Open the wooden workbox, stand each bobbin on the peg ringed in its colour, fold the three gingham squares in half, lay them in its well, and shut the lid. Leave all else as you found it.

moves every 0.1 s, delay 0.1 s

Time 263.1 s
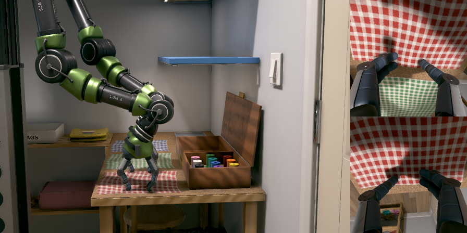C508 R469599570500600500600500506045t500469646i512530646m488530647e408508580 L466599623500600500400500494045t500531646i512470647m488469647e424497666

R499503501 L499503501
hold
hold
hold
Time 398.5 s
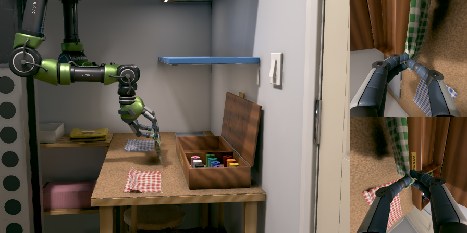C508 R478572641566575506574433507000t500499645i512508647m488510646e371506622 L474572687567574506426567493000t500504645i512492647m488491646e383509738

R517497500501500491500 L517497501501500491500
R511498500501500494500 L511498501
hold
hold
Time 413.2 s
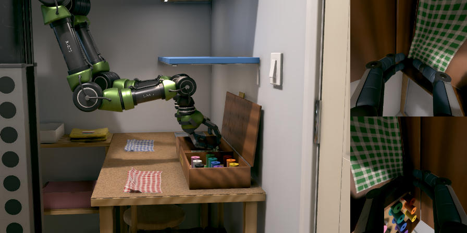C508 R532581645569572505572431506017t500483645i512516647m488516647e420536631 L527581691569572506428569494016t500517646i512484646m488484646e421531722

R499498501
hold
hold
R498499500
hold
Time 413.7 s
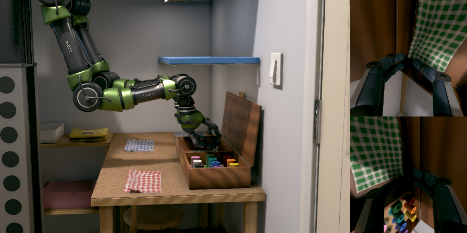C508 R532581645569572505572431506017t500483645i512516647m488516647e420536631 L527581691569572506428569494016t500517646i512484646m488484646e421531722

L499499501
hold
R496497500500500498500t500492500i500508500m500509500 L495496500500500498500t500507500i500493500m500493500
R489493500500499495500t500488500i500512500m500512500 L488492500500500495500
R477488499501499492500i500510500 L477488498501500491500
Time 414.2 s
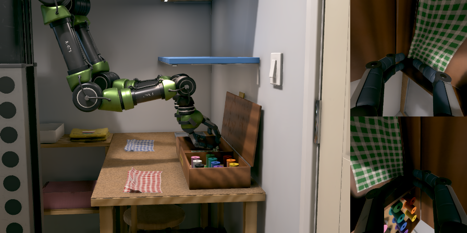C508 R531581645570571505571430506024t500479645i512520647m488520647e418536631 L527581691570572506429570494022t500521646i512481646m488481646e420532722

R465483498501499488500 L465484498501500488500
R455482498501500488500 L455482497501500488500
R449483499501500491500 L449483498i500499500
R448486502 L448486501
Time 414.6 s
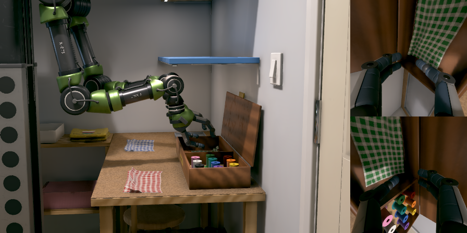C508 R521576644577563507563423506040t500471645i512528647m488528647e402539628 L517576691577563507437577494030t500524646i512477646m488477647e406537726

R451489506500500499500 L451489506500500499500
R455492514500500502500 L455492515500500502500
R459493524500500503500 L458493525500500503500
R461494534500500504500 L461494536500500504500
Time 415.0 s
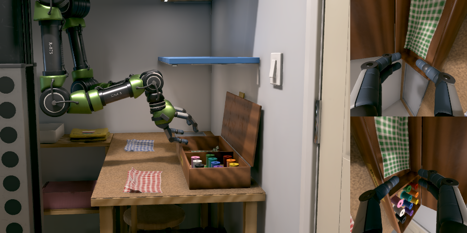C508 R508573646578562507562421505040t500471645i512528647m488528647e392540627 L504573692578562507438578494030t500524646i512476646m488477647e397539730

R463495542500500504500 L463495544500500504500
R464496546499500505500 L464497547500500505500
R465498546499499505500 L465498546499500505500
R466499544499499506500 L466499544499500505500
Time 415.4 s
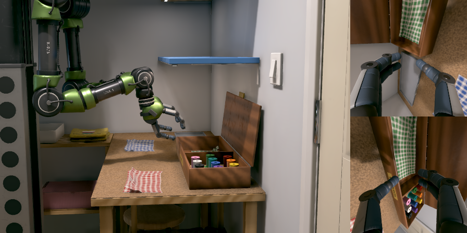C508 R495572659575566506566425506040t500471645i512528647m488528647e387539624 L491571705575566506434575494030t500524646i512476646m488477647e382540738

R466501543500499506500 L467500543500500506500
R467502542500500506500 L467502543500500506500
R468503543500500506500 L468503543500499506500
R469504543500500507500 L468504544500499506500
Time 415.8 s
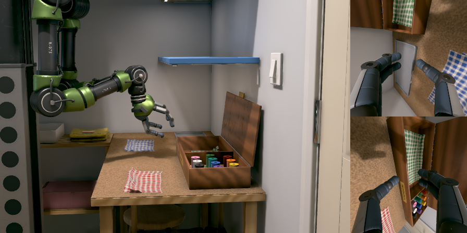C508 R486572671572570506569428506040t500471645i512528647m488528647e387539623 L482572717571570506430571494030t500524646i512476646m488477647e374539740

R469505544500500507500 L469505544500499506500
R470506544500500507500 L470506545500500506500
R470508545500499506500 L471508545500500506500
R473508542500499506500 L474508542500500506500
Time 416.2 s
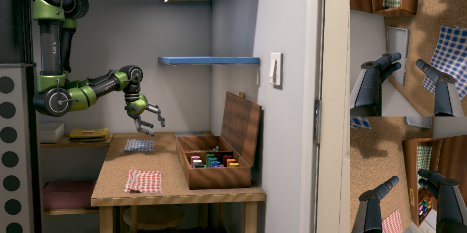C508 R476574684567574505574433506040t500471645i512528647m488528647e391540624 L472573731566575506426567493030t500524646i512476646m488477647e364537740

R478507536500499505500 L478507535500500505500
R484505525500500504500 L484505525
R491503515 L490503514500499502500
hold
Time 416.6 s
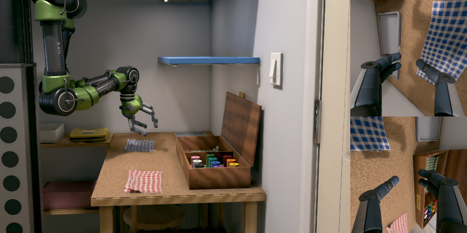C508 R469576696562578505578438507040t500471645i512528647m488528647e395540629 L464576743562578505422562493030t500524646i512476646m488477647e359536735

R498500502 L498500502
hold
hold
hold
hold
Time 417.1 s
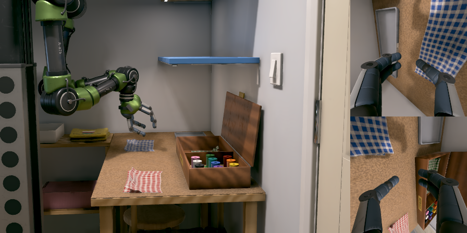C508 R468577697562579505578438507040t500471645i512528647m488528647e396540629 L464576744561579506422562493030t500524646i512476646m488477647e359536735

hold
R500500499 L500500499
hold
hold
R500500499
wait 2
L499500499
R499500499
Re499495499 Le499495500
Re499491498 Le499490500
R499500500e498485498 Le498485500
Re498482498 Le498481500
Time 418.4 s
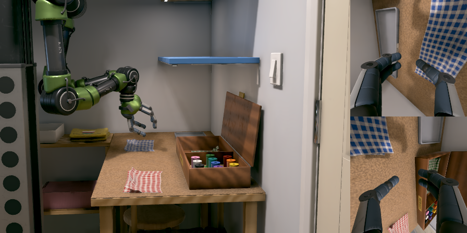C508 R468577697562579505578438507040t500471645i512528647m488528647e396539629 L464577744561579506422562493030t500524646i512476646m488477647e359535735

Re498479497 Le498478500
Re498476497 L499501500e498475500
Re498473497 Le498473500
Re498472498 Le499471500
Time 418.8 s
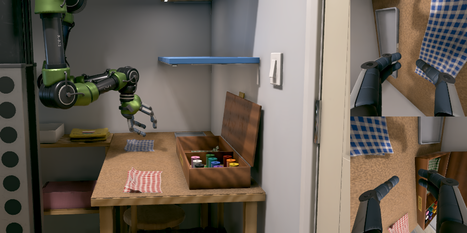C508 R468577697562579505578438507040t500471645i512528647m488528647e395533628 L464577744561579506422562493030t500524646i512476646m488477647e358529735

Re499471498 Le499471500
Re499471499 L499499499e500471500
Re499471499 Le501471500
Re500471500 Le502471500
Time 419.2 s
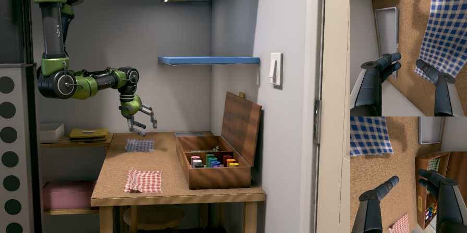C508 R468577697562579505578438507040t500471645i512528647m488528647e395522628 L464577744561579506422562493030t500524646i512476646m488477647e358518735

Re500471501 Le502472500
Re501473501 Le503474500
Re501477501 L499499500e503477500
R499499499e501481501 Le503481500
